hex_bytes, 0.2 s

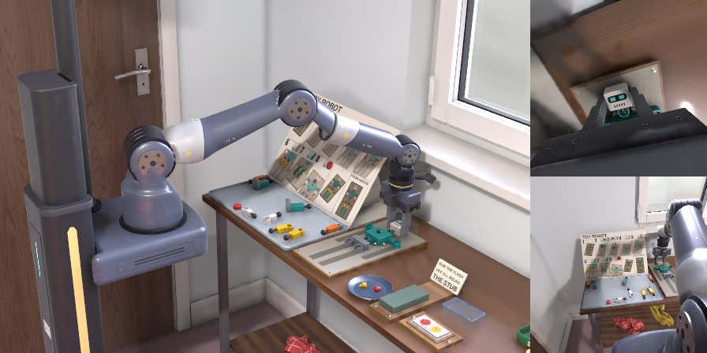R 355 1003 1911, 0 100 0, 53 0 -85, 45. Base. Camera 1032, 0 41 91, 100 0 0

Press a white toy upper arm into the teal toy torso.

7F98057E880080080086E800800800
